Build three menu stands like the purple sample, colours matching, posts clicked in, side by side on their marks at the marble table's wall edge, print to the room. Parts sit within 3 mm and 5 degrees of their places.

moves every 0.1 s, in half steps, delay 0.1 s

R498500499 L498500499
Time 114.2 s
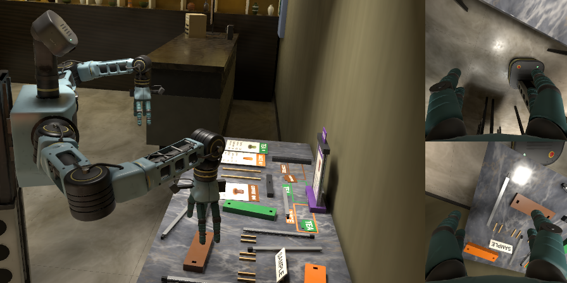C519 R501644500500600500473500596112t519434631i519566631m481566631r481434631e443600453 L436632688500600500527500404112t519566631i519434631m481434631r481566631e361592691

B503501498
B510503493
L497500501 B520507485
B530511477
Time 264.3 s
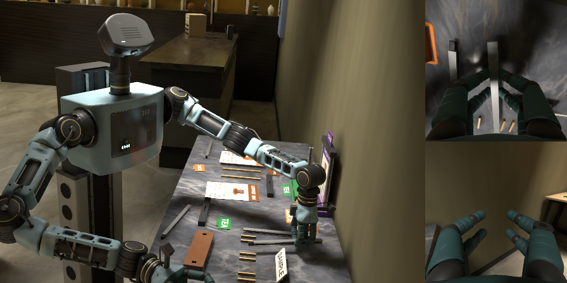C519 R504652436579503439439499421033t518475630i519525631m481525631r481475631e387634482 L580681549500600500507500400006t519508629i519485631m481487631r481509630e531622608

L498494503
hold
hold
L493492512503506495500
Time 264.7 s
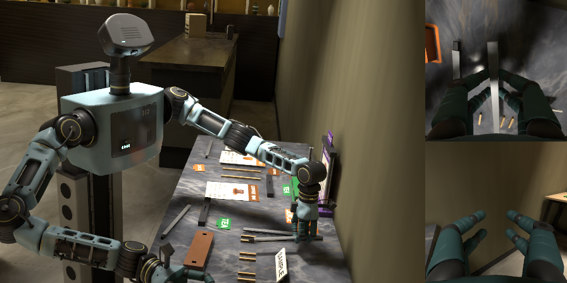C519 R504652436579503439439499421033t518475630i519525631m481525631r481475631e387634482 L580680549500600500507500400006t519508629i519485631m481487631r481509630e531622608

L489484524504514489500m500548456
L477474540508522482500
L461464556508528477500
L445456577509530475500
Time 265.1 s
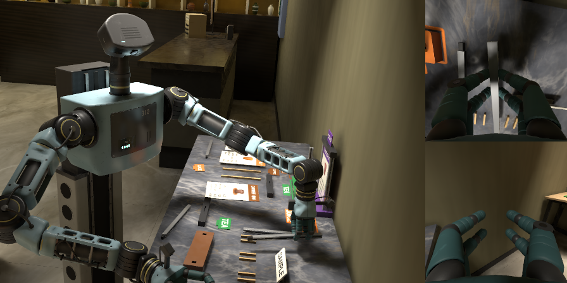C519 R504652436579503439439499421033t518475630i519525631m481525631r481475631e387634482 L578678552506600502500502400006t519508629i519485631m481487631r481509630e533625617

L434452593509530475500
L432450618510528478500
L433450635511524481500e498488650
L447452651509520484500e490468657
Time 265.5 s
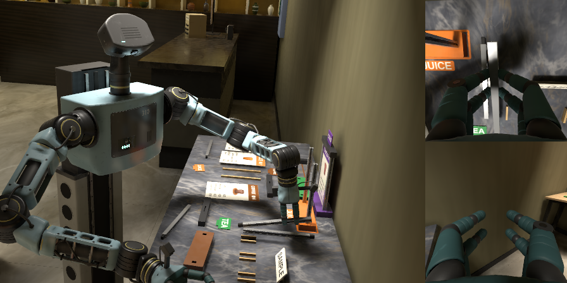C519 R504652436579503439439499421033t518475630i519525631m481525631r481475631e387634482 L569671566521598504485508401006t519508629i519485631m481487631r481509630e534627640

L461456659508514491500t500470479i500547458r500456460
L478462666506510494500
L491468667
L505472670
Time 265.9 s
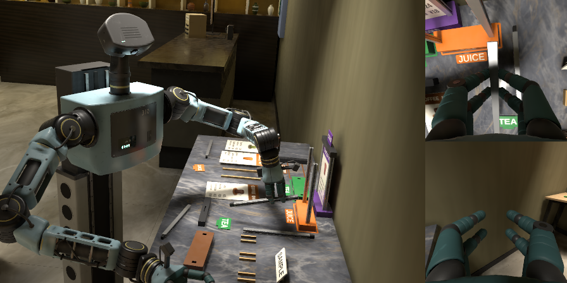C519 R504652436579503439439499421033t518475630i519525631m481525631r481475631e387634482 L564664591528596505478512403006t519508629i519486631m481487631r481509630e530619665

L515476669501498503500
L527480669499494506500
L535482666498492508500
L542486666499490511500
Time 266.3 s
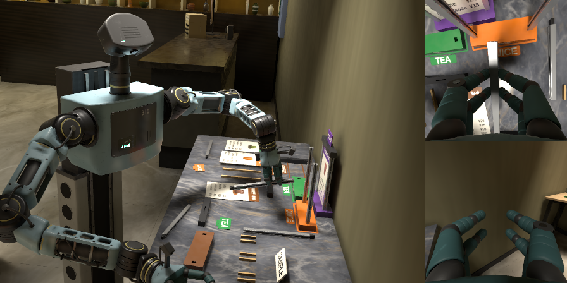C519 R504652436579503439439499421033t518475630i519525631m481525631r481475631e387634482 L567661617527596505478511403006t519508629i519486631m481487631r481509630e518601685

L547488664499488511500
L553494663496486511500e447438530
L558496661496484511500
L564500660495482513500
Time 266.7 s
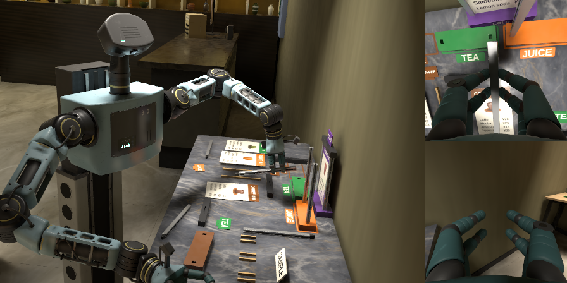C519 R504652436579503439439499421033t518475630i519525631m481525631r481475631e387634482 L574660642521598505483509402006t519508629i519486631m481487631r481509630e508589691

L565506658496478516500
L566514656494476519500
L564520648492472523500
L550524620492474523500
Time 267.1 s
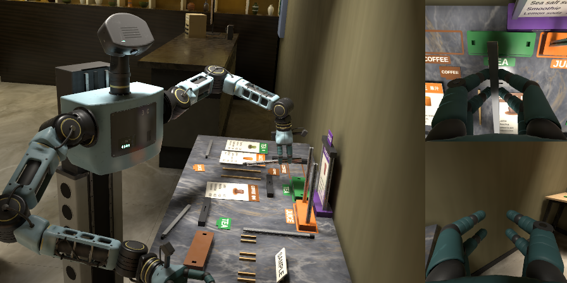C519 R504652436579503439439499421033t518475630i519525631m481525631r481475631e387634482 L585661667511599503494504400006t519508629i519486631m481487631r481509630e510591691

L533524588494476519500t500470480m500548455
L514516549497484514500
L503508523
hold
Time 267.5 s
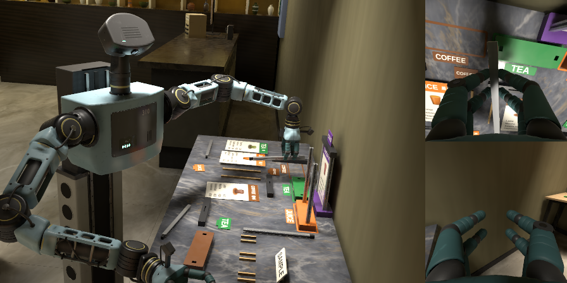C519 R505652436579503439439499421033t518475630i519525631m481525631r481475631e387634482 L591665681500600500506500400006t519508629i519486631m481487631r481509630e515597688

hold
hold
hold
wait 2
L496498495
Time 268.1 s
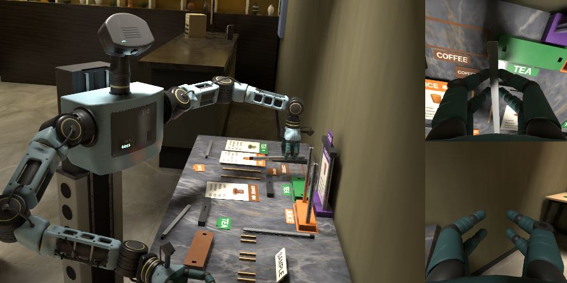C519 R505652436579503439439499421033t518475630i519525631m481525631r481475631e387634482 L591665681500600500507500400006t519508629i519486631m481487631r481509630e515598687

hold
hold
hold
hold
B500501502
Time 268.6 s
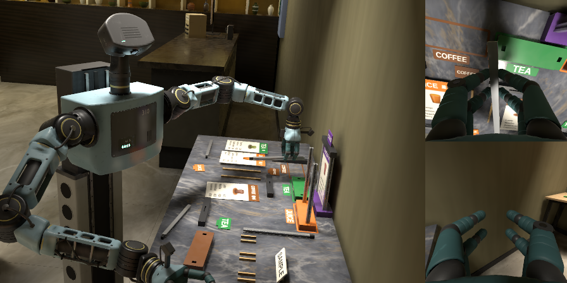C519 R505652436579503439439499421033t518475630i519525631m481525631r481475631e387634482 L590665680500600500507500400006t519508629i519486631m481487631r481509630e515598687

B499503511
B498507525
B497510541
L498500503 B496514554
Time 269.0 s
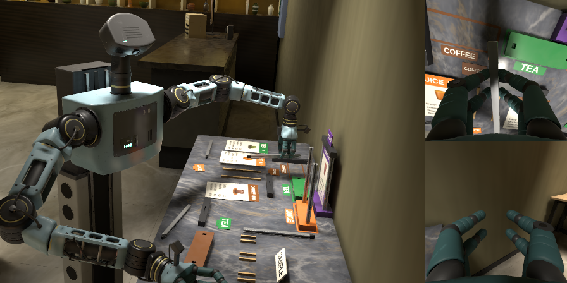C519 R515652443583503444444499417033t518475630i519525631m481525631r481475631e395634482 L586665693500600500513500401006t519508629i519486631m481487631r481509630e510598696

Lt499471481m500548454 B494517564
B493519571
B493519575
B493520577
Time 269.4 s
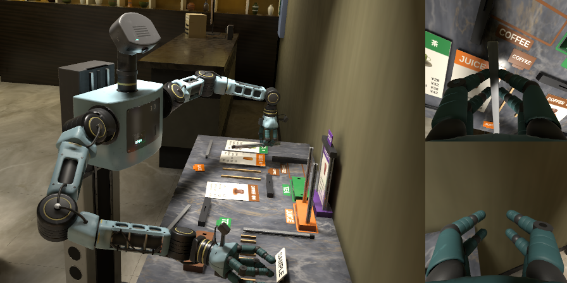C519 R546652473592503462462499408033t518475630i519525631m481525631r481475631e420634486 L566665731500600500532500405006t518508629i519486631m481487631r481509630e491598718

B494519574
B494518568
B495515558
B496512546
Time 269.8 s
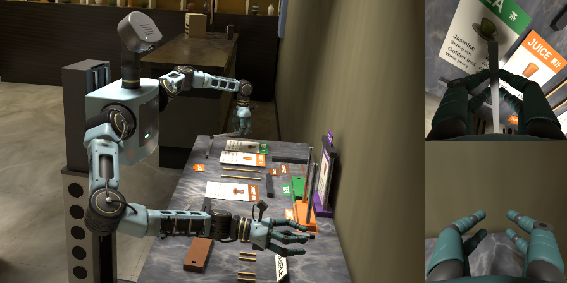C519 R570652507598503480480499402033t518475630i519525631m481525631r481475631e444634496 L539665764500600500550500414006t518508629i519486631m481487631r481509630e468598737

B497508533
B498504518
hold
hold
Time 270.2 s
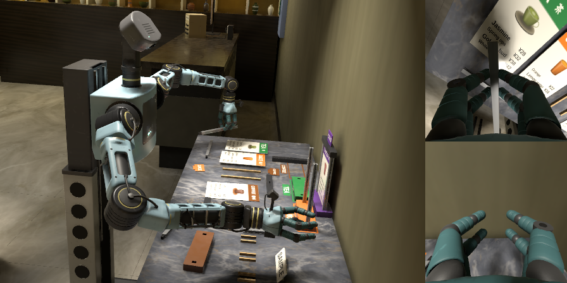C519 R576652519599503487487499401033t518475630i519525631m481525631r481475631e452634500 L529665774500600500556500417006t518508629i519486631m481487631r481509630e460598742

hold
hold
hold
hold
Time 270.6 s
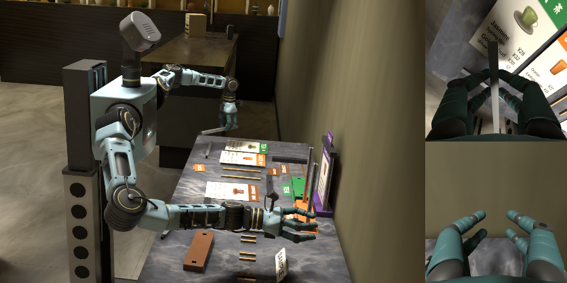C519 R576652519599503487487499401033t518475630i519525631m481525631r481475631e451634500 L529665773500600500556500417006t518508629i519486631m481487631r481509630e460598742

hold
L499496497499500497500
L502488492496502486500
L506478485491506472500
L513464473484508454500t501471482m500548453
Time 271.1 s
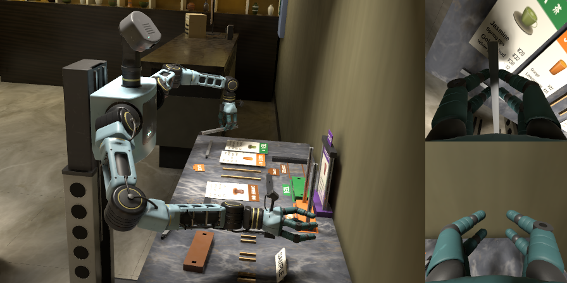C519 R576652519599503487487499401033t518475630i519525631m481525631r481475631e451634500 L530665773503600499555498417006t518508629i519486631m481487631r481509630e458595742

L520452461481510441500
L530442446477510430500
L539436435478510425500
L550432420480510422500
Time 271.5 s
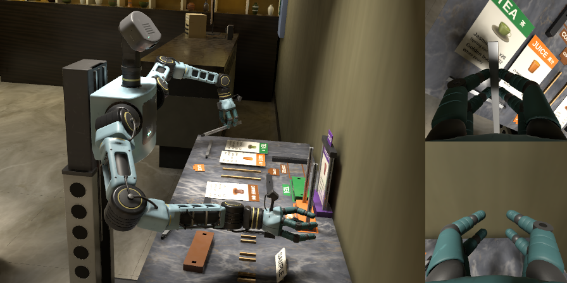C519 R576652519599503487487499401033t518475630i519525631m481525631r481475631e451634500 L534658766532594488546474415006t519508630i519486631m481487631r481510630e447587742

L558432409481508423500
L568432396486506423500
L575434386487506426500
L582440379492504429500
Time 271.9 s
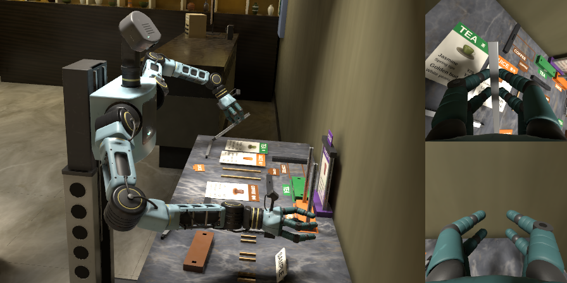C519 R576652519599503487487499401033t518475630i519525631m481525631r481475631e451634500 L544647752566572478526451417006t519508630i519486631m481487631r481510630e437587741

L588444375496502434500
L590452372501500441500
L593458371505498446500
L594464369511498449500
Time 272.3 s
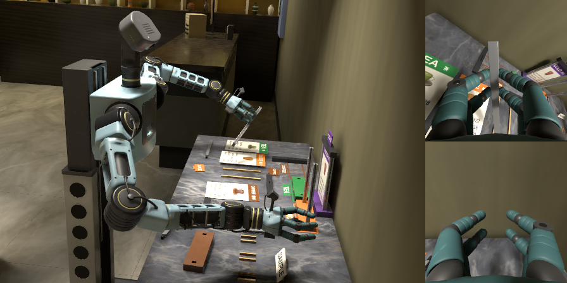C519 R576652519599503487487499401033t518475630i519525631m481525631r481475631e451634500 L559639733586545477507444417006t519508630i519486631m481487631r481510630e439592742

L596472366515498453500
L597480364520498456500
L597490364523496460500
L598500367528494463500
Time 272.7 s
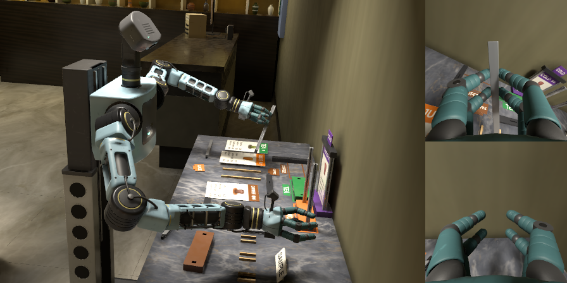C519 R576652518599503487487499401033t518475630i519525631m481525631r481475631e451634500 L574634713595524480494451413006t519508630i519486631m481487631r481510630e454596743

L597510369533492466500
L598522371544492467500
L593530376551492471500
L578534395551494474500
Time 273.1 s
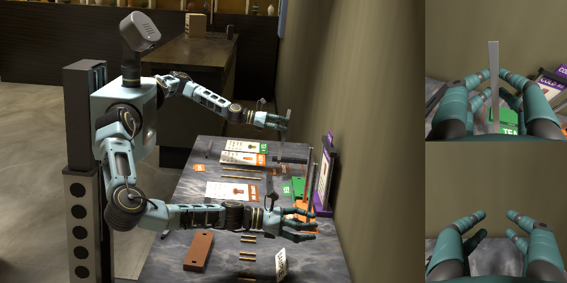C519 R576652518599503487487499401033t518475630i519525631m481525631r481475631e451634500 L590636694599510487490470405006t519508630i519486631m481487631r481510630e474612737

L558534418546496480500
L536528444537496484500
L520520465526498490500
L509510480517498494500
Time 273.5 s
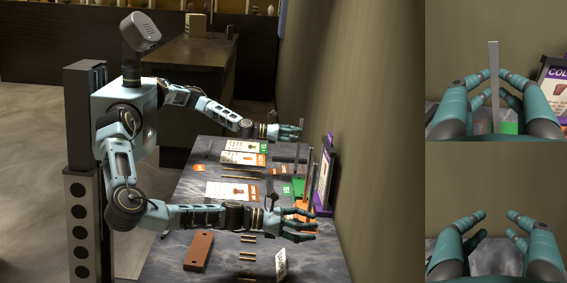C519 R576652518599503487487499401033t518475630i519525631m481525631r481475631e451634499 L599641682600501491491494401006t519508630i519486631m481487631r481510630e484620729

L503506490
L502502497
hold
hold
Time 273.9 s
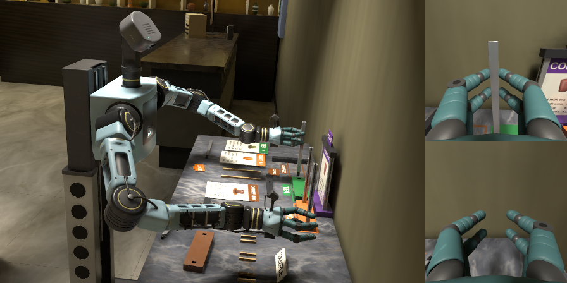C519 R576652518599503487487499401033t518475630i519525631m481525631r481475631e451634499 L600643680600500491491500400006t519508630i519486631m481487631r481510630e486621728

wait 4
L497498501
hold
hold
L500492488505502498500
L502490476508504498500
L503496474
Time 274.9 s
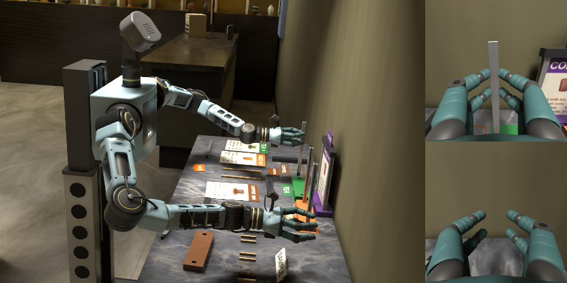C519 R576652518599503487487499401033t518475630i519525631m481525631r481475631e451634499 L601642679600500491491502400006t519508630i519486631m481487631r481510630e486622727

L503506483504504500500
L499510493
hold
hold
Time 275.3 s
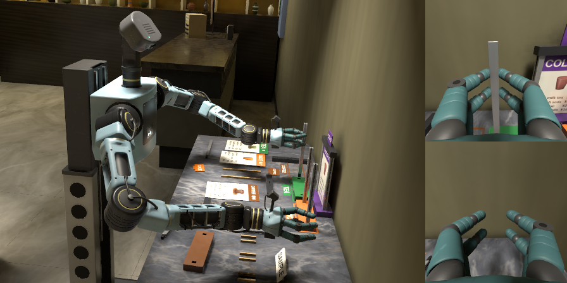C519 R576652518599503487487499401033t518475630i519525631m481525631r481475631e451634499 L601643676599500489489503401006t519508630i519486631m481487631r481510630e487622727

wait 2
L497500501
L500502500501498498500
L500506500t499471482m500547452
L500508500
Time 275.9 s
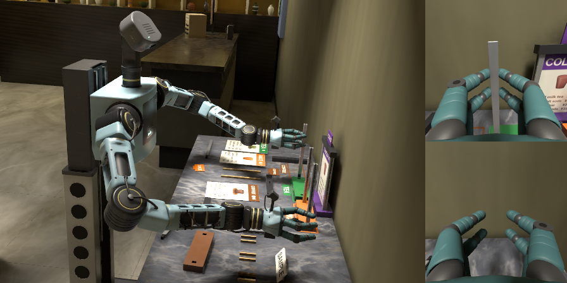C519 R576652518599503487487499401033t518475630i519525631m481525631r481475631e451634499 L601644676599500489489504401006t519508630i519486631m481488631r481510630e487623726

L497512501
L497512501
L497514501
L498514499
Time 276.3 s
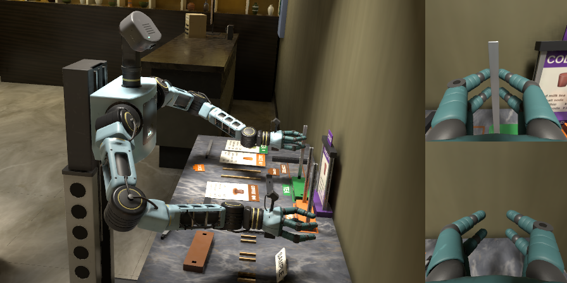C519 R576652518599503487487499401033t518475630i519525631m481525631r481475631e451634499 L601646676599499490490504401006t519509630i519486630m481488630r481510630e487624726

L498516499
L498514499
L497512501
hold
